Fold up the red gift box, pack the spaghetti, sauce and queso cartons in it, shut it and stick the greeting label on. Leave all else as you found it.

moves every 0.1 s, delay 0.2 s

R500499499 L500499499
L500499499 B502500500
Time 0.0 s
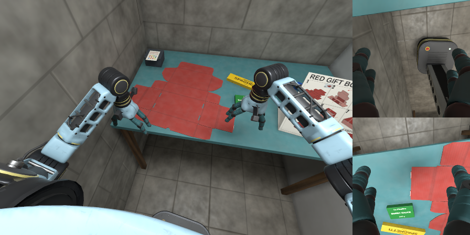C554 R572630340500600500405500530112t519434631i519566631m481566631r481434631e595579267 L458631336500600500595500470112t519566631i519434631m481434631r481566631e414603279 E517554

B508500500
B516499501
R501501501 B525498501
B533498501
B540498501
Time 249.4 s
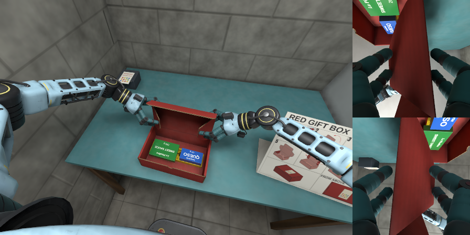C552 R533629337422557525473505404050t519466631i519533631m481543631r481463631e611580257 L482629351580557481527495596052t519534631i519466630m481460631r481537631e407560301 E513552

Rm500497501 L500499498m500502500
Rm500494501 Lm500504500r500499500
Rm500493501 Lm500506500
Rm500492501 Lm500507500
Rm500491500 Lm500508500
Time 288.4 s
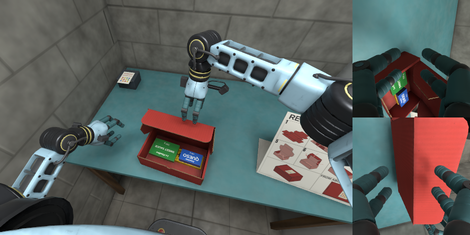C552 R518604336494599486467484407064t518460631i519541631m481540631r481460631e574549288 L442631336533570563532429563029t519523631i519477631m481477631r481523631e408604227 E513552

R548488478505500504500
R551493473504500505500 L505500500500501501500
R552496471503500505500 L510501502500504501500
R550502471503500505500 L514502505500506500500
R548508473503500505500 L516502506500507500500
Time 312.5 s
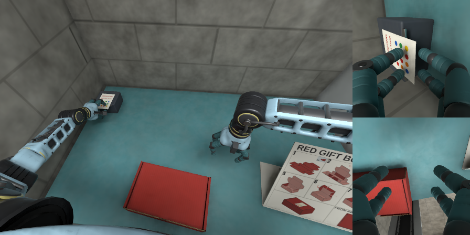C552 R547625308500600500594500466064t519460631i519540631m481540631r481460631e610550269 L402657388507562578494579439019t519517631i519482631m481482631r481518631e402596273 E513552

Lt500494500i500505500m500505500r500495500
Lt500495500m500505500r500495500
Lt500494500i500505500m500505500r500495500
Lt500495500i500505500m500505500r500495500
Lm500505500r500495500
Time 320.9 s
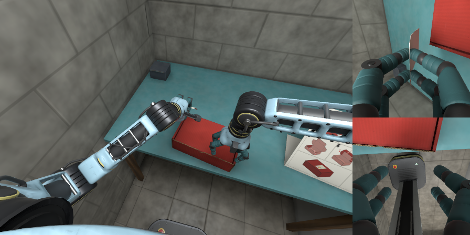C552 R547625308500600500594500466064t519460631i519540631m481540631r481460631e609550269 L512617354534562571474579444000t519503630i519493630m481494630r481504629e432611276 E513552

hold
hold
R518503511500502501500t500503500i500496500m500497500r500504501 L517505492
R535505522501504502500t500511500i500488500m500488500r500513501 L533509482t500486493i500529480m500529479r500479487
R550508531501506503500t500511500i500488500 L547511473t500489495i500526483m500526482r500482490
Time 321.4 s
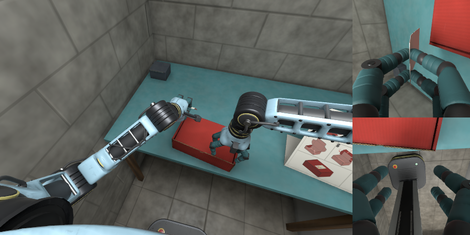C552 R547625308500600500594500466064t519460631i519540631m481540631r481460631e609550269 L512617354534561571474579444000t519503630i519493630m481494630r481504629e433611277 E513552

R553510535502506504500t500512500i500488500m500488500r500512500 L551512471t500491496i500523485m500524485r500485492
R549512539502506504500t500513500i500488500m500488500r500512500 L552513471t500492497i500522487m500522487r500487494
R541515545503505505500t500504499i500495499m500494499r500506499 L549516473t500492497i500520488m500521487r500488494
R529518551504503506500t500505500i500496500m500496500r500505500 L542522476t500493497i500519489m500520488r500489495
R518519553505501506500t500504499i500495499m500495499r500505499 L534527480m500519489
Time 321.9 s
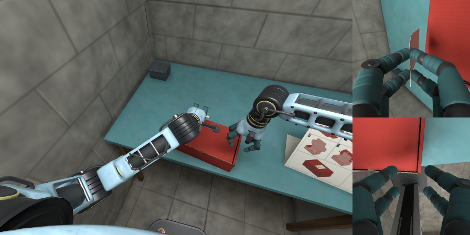C552 R564628321495600501591505460033t519475632i519525631m481525631r481475632e614552264 L528621345533562571474579444000t519504630i519493630m481494630r481505629e445614274 E513552

R509515539504500505500t500509498i500489497m500490497r500511497 L521522487i500518490r500489495
Rt500502499i500497499m500497499r500503499 L510513493t500493497r500490495
Rt500499501i500501501m500501501r500499501 Lm500518489
Li500517490
Rm500502501r500497501 Lm500517490
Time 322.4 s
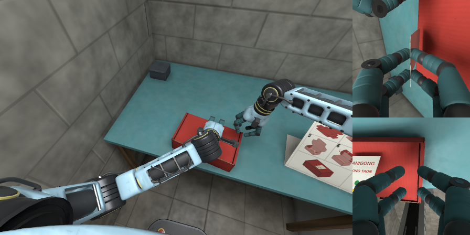C552 R572635338487599505590514458016t519483630i519516629m481517630r481484630e609558268 L542631337533561572474579444000t519504630i519493630m481494630r481505630e454615270 E513552

hold
hold
hold
R497499500 L498499500
hold
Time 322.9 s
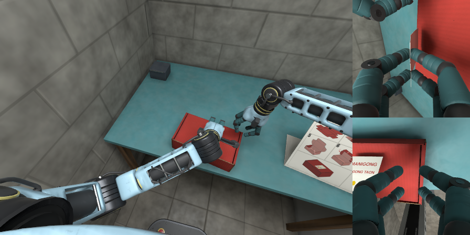C552 R572635339487599506590514458021t519481631i519519631m481519631r481481631e609558268 L542631337534561571474579444000t519504630i519493630m481494630r481505630e455615270 E513552

hold
hold
hold
L498506498e498499502
L498512497e497500501
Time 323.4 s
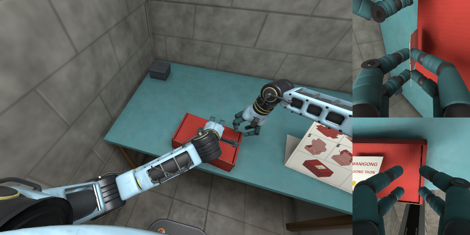C552 R572635339487599506590514458021t519481631i519519631m481519631r481481631e609558269 L542630337534561571474579444000t519504630i519493630m481494630r481505630e454615270 E513552

L498513497
L498510498
L499506498
L499505498
L498507496
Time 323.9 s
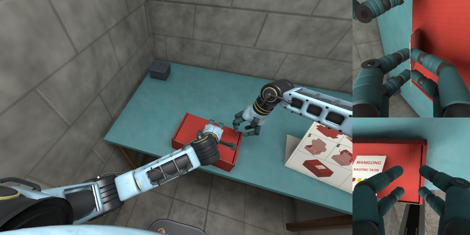C552 R572635339487599506590514458021t519481631i519519631m481519631r481481631e609558269 L542635337533561571474579444000t519504630i519493630m481494630r481505630e453615270 E513552

L496509493
L495512491
L495513490
L495513491
R496500500500500499500 L495513491
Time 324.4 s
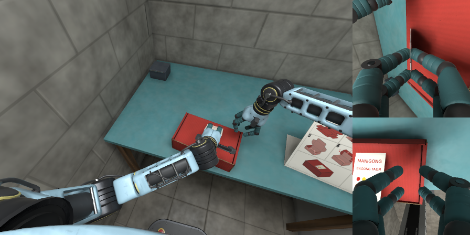C552 R572635339487599506590514458021t519481631i519519631m481519631r481481631e609558269 L541638335534562571474579444000t519504630i519493630m481494630r481505630e452615268 E513552

R483505505500501497500 L495513492499500501500
R467511511499501494500 L496513493498500501500
R455516516499500492500 L496513495497500501500
R449517518499500492500 L496513496497500501500
R448517518499500492500 L497509497
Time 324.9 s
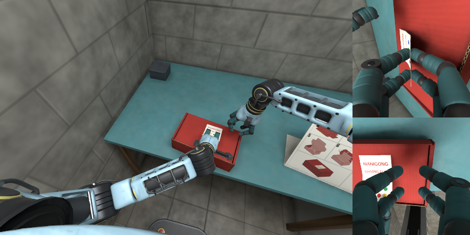C552 R566637341491599505590510457021t519481631i519519631m481519631r481481631e605559272 L539644332533563571473578444000t519504630i519493630m481494630r481505630e450617266 E513552

R451518517499500492500
R465518511500500494500
R481518505
R494518501
R499518499 L500499498
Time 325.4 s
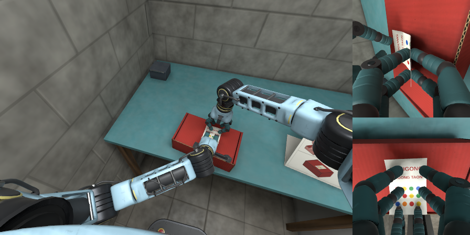C552 R548645348501600502590500457021t519481631i519519631m481519631r481481631e584564283 L539647331532564569473577442000t519504630i519493630m481494630r481505630e450617265 E513552

R500519499
R500518499
hold
R499512498 Li500516491m500515492r500489495
Rm500500502
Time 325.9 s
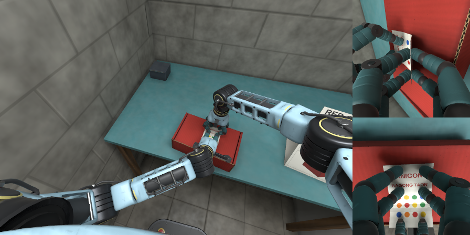C552 R547651349502600503590500457021t519481631i519519631m481519630r481481631e580568284 L539648331532565569472576442000t519505631i519494629m481495629r481507630e450617265 E513552

Rt500499500
hold
Rr500499502
Rt500499500 Lt500495498i500507496m500507496r500494497
Rm500500502 Lt500499500i500499500m500499500r500499500
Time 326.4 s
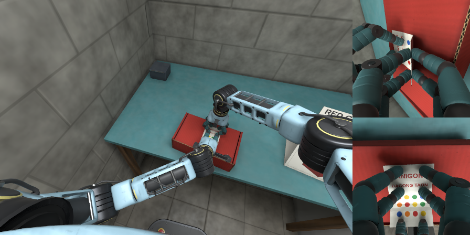C552 R547652349501600503590500457021t519481631i519519631m481519630r481481630e579568285 L539648332532565569472576442000t519506631i519494629m481495630r481507630e450617266 E513552

Lt500502500i500498500m500498500r500502500
Rm500500502 Lt500504499i500496500m500496500r500504499
Lt500510499i500491501m500491501r500508500
Rm500501502 Lt500509498i500493501r500508499
Lt500506498i500495501m500494501r500507499
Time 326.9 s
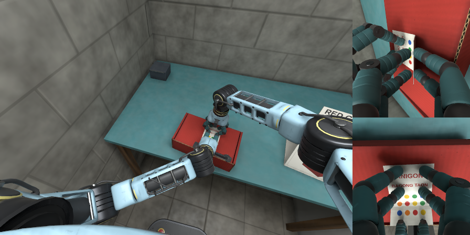C552 R547652349501600503590500457021t519481631i519519631m481519631r481482631e579568285 L539647332532564569472576442004t519511632i519491629m481492630r481512631e450617266 E513552

Rr500498501 Lm500497501
Rm500501502 Li500498501
Rr500498502 Lt500497499i500503499m500504499r500495498
Ri500501501 Lt500493498i500510496m500511496r500487496
Rt500499501 Lt500489497i500515494m500516493r500481494
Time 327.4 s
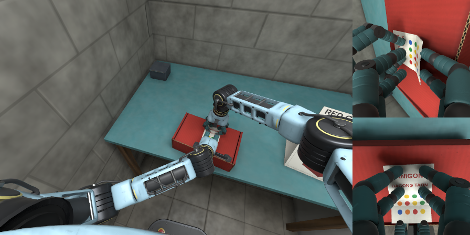C552 R547652349501600502590500457021t519481631i519519631m481519631r481481631e579568285 L539647332532564570473577442019t519520631i519485631m481485631r481521631e450617266 E513552

hold
Li500507498m500507497r500489496
Rr500497501 Lt500498499i500501500m500502500r500495498
Ri500501500 L498497495t500499500i500499500m500501500r500499499
Rr500496501 L496497491t500502500i500498500m500499500r500502500
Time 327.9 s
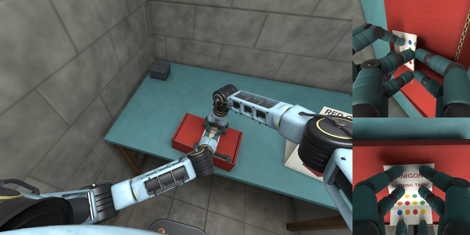C552 R547651349501600503590500457022t519481631i519519631m481519631r481482631e579568285 L539648332532564569472577442000t519512629i519497627m481497627r481511629e450617266 E513552

L493496486t500504500i500495500m500496500r500504500
L490493481t500505499i500494500m500494500r500504499
Rt500499500 L483487474t500513500i500482503m500481503r500512499
Rm500503501 L476482471499501500500t500514500i500482504m500481504r500513499e474502489
R503510500 L466479483497502502500t500508501i500484504m500483503
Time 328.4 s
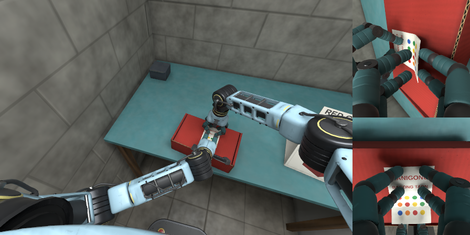C552 R546651349501600502591500458021t518482631i519519631m481517631r481481631e579568284 L537647328533564570473577442011t519519630i519492627m481492627r481520632e448617264 E513552

Rm500505502 L462482504496503502500i500490502r500504500
Rt500499500 L461484522496504503500r500500501
Ri500503501m500506502 L461484529496504503500t500499500m500497500
L461484531496504503500r500499500
Rm500507502 L461484532496504502500i500499500
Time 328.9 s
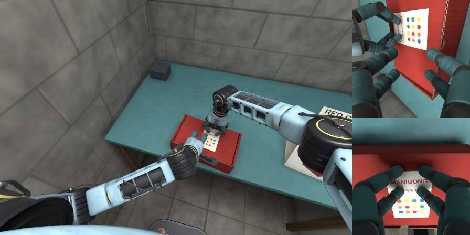C552 R547652350501600503591500458021t519480631i519518631m481516631r481481631e579568285 L522639328534568565468574440040t519529631i519473631m481473631r481529631e434616265 E513552

L462485532496504502500
Rm500508502 L462485532496504502500
L463485532496504503500
Ri500503502m500508502 L465485530496504503500e473480518
Rt500500501m500509502 L475489522
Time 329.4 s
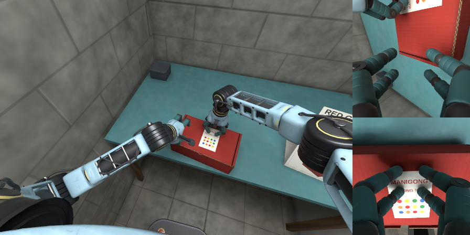C552 R547652350501600503591500457022t519480631i519519631m481517631r481481631e580568285 L507633339536572559463569438040t519528631i519472631m481472631r481529631e424611271 E513552

Rr500496502
Rm500509502
hold
Rm500508502
Rr500495502
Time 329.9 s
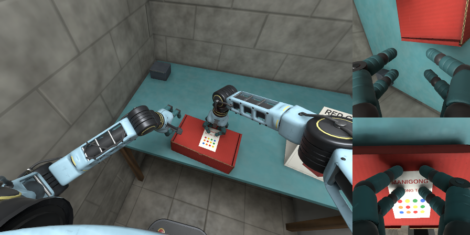C552 R547652350502600504590500457022t518481631i519519631m481519631r481482631e580568285 L499629346536574556460567438040t519528631i519472631m481472631r481529631e417606276 E513552

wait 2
L503502501
Rt500500499m500507502 L504502502
Ri500503501 L504502502
Rr500494501
hold
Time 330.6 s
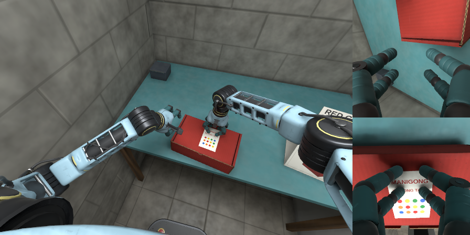C552 R547652350502600504590500457022t518481631i519519631m481520631r481482631e580568285 L500630346536574556460567438040t519528631i519472631m481472631r481529631e417606276 E513552

Rr500494502
hold
Ri500504502
R503503500
R503496499
R499494489500498500500r500494502e513490499
R493495476501496500500
R491501473i500499500m500497500r500501500 L500499497
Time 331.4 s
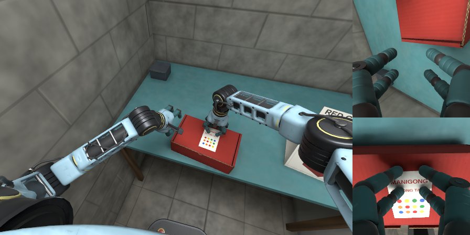C552 R547651349502600503590500457022t518481631i519519632m481522632r481480632e580568285 L500630346536574556460567437040t519528631i519472631m481472631r481529631e417606275 E513552

R494508480i500498499m500494499r500504499
R498510491m500494498
R500508498499499500500i500498499r500503499 L500500499500501500500
R500502499m500497499r500503499
R500496499m500497499r500503499
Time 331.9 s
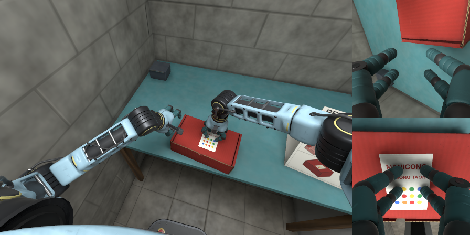C552 R545651342502600504592500461023t518481631i519520632m481521632r481479632e585565284 L499630345536574556460567438040t519528631i519472631m481472631r481529631e417606275 E513552

R493494502
R484494505m500499500
R483501505r500500501
R488509503r500500501
R496511501m500501500r500499500
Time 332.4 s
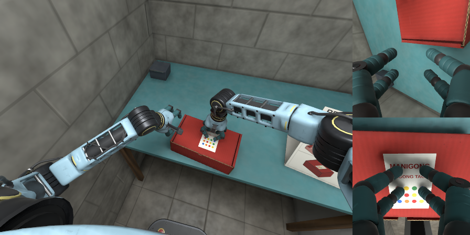C552 R543650342502600503592500461022t519481631i519519631m481519631r481481631e583565283 L499630345537575556459567438040t519528631i519472631m481472631r481529631e416606274 E513552

hold
R501501499
R501495498
R501494488t500501500i500497500m500498500r500502500
R500495475t500504499i500493498m500493498r500507498
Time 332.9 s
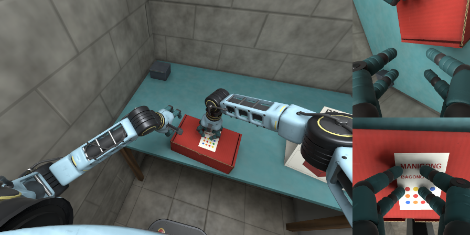C552 R540652344502600504592499461023t519481631i519520631m481519631r481482630e579567285 L500630345537574556459567438040t519528631i519472631m481472631r481529631e416606275 E513552

R500502473t500500501i500501500m500500501r500499500 L500499498
R500509481t500499501m500502501
R501511492i500503501r500496501
R500507498
R500501498i500501500
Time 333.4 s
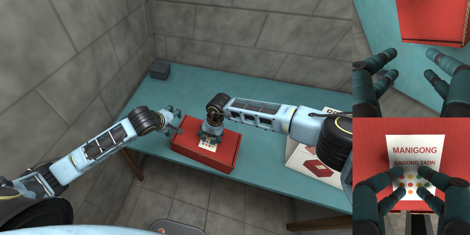C552 R540651337502600504592500461020t518481631i519518631m481517631r481483630e585565283 L499630345537574556459567438040t519528631i519472631m481472631r481529631e416606275 E513552

R500495498m500502500
R494494494
R487495489t500499500m500502500
R486502488m500501500
R491509491
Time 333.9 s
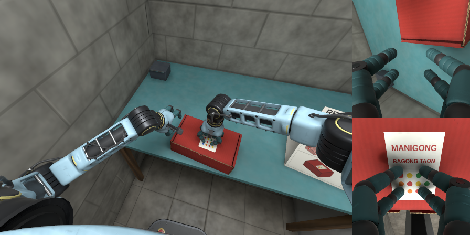C552 R539651336502600503592500461022t519481631i519519631m481519631r481481631e586564282 L500630345537575556459567438040t519528631i519472631m481472631r481529631e416606274 E513552

R497511496
Rm500499500
R500501499
R501495499r500499501
R508493496m500499501
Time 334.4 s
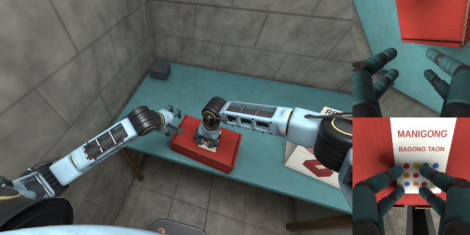C552 R536652334502600504592500461022t519481631i519519631m481520631r481481630e585565284 L500630345537574556459567438040t519528631i519472631m481472631r481529631e417606275 E513552

R516494492
R517501491
R512509493
R505511497
hold
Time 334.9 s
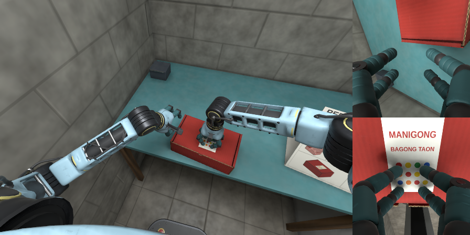C552 R540651332502600504592500461023t519481631i519519631m481519631r481480631e589563281 L500630345537575556459567438040t519528631i519472631m481472631r481529631e416606274 E513552

R501502499m500501500r500501500
R501496499
R501494499r500501500
hold
hold
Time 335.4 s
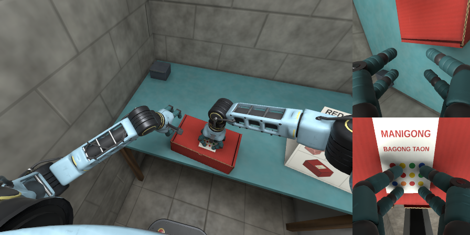C552 R541652332502600503592500461023t519481631i519519631m481519631r481480631e589564282 L500630345537575556459567438040t519528631i519472631m481472631r481529631e417606275 E513552

hold
hold
R500499499
R502492497t500490500i500510500m500510500r500490500 Lt500510500i500490500m500490500r500510500
R508474492500501500500t500478500i500521500m500522500r500478500 Lt500514500i500485500m500485500r500514500
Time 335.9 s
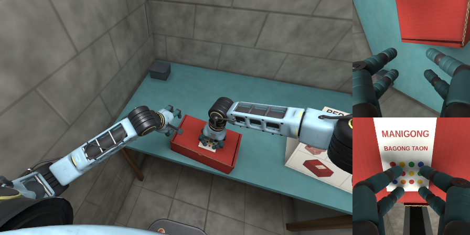C552 R541650332502600503592500461023t519481631i519519631m481519631r481481631e590563281 L499630345537575556459567438040t519528631i519472631m481472631r481529631e416606274 E513552

R518460484t500479500i500522500m500522500r500478500
R530456473499502501500
R539461464498502501500e545473472 Lm500497500
R545466459497502501500 Lt500501500
R547468458497502501500
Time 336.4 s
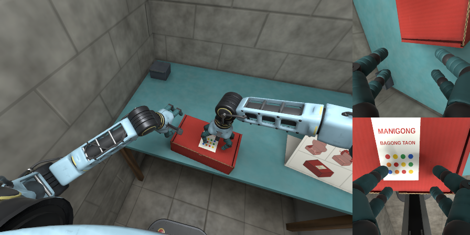C552 R545640328502600504592500460065t519459631i519540631m481540631r481460631e598557278 L500630345537575556459567438067t518542631i519459631m481458631r481541631e416606274 E513552

R547470457497502501500
R541473462
R526482474497501500500
R513491486
hold
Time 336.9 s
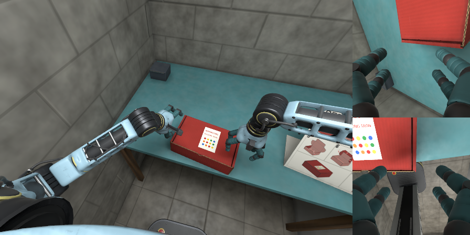C552 R565627310499600502591501458069t519458631i519543631m481542631r481458631e619549258 L499631345537575556459567438069t518542631i519457631m481458631r481542631e416606274 E513552

hold
hold
hold
hold
L499499498
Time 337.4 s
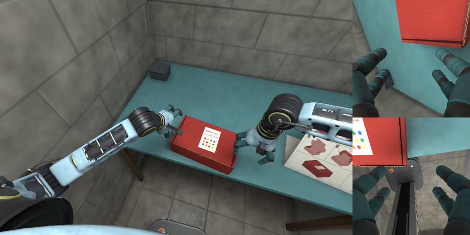C552 R567626308500600500590500457069t519458631i519543631m481542631r481458631e619549257 L499631345537575556459567438069t518542631i519457631m481457631r481542631e416606274 E513552

R500500499 L498498497
R501500499 L498498497
hold
hold
hold
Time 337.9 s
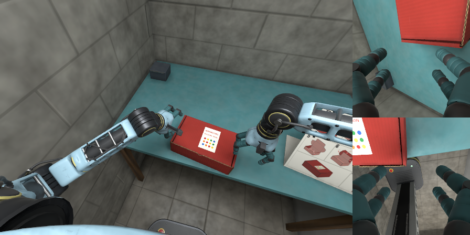C552 R567626308500600499590500457069t519458631i519543631m481542631r481458631e619549257 L499631345537575556459567438069t518543631i519457631m481457631r481542631e416606274 E513552

hold
L499499499
hold
hold
hold
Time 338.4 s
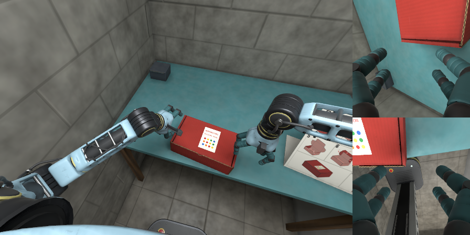C552 R567626308500600499590500457069t519458631i519543631m481542631r481458631e619549257 L499631345537575556459567438069t518543631i519457631m481457631r481542631e416606274 E513552

hold
hold
hold
hold
hold
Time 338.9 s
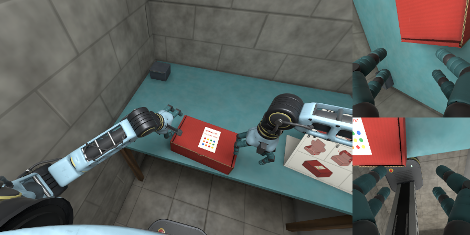C552 R567626308500600499590500457069t519458631i519543631m481542631r481458631e620549257 L499631345537575556459567438069t518543631i519457631m481457631r481542631e415606274 E513552

done
